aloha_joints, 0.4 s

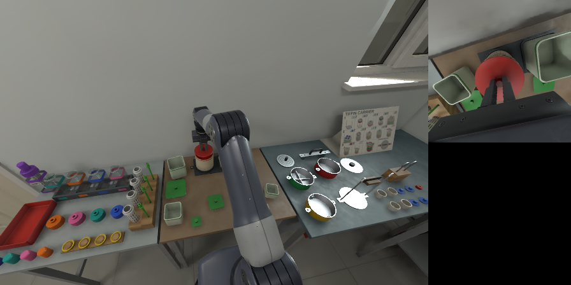R joints -9 57 51 0 72 8, 653 94 157, 0 0 -100, 2 -100 0, 15. Torso joints 536. Base. Camera 24 140 769, 73 -12 -67, -16 -99 0
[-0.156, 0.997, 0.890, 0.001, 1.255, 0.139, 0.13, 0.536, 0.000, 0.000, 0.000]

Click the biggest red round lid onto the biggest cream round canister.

[-0.155, 1.022, 0.902, 0.001, 1.219, 0.139, 0.06, 0.536, 0.000, 0.000, 0.000]
